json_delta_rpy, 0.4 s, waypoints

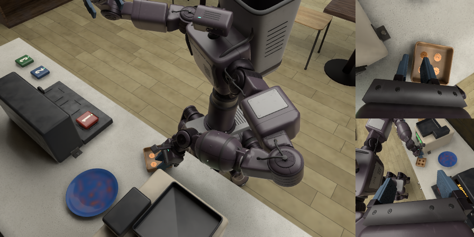R 551 -89 1401, -16 80 -57, 98 20 1, 94. L 525 308 941, 59 -12 -80, -19 -98 1, 30. Camera 699 842 1879, -27 -59 -76, -91 41 1

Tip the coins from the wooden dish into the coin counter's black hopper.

{"right": {"position": {"x": 0.0, "y": 0.3, "z": 0.0}}, "left": {"position": {"x": 7.9, "y": -1.2, "z": -28.0}, "rotation": {"roll": 0.0, "pitch": -0.1, "yaw": 0.0}}}
